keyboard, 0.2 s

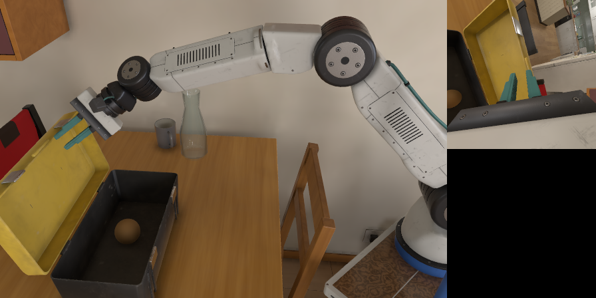R -364 450 720, -80 54 -27, -58 -80 12, 20. Camera 1571, 0 55 83, 100 0 0

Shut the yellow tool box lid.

> a10 r7 s1 i2 q3 j2
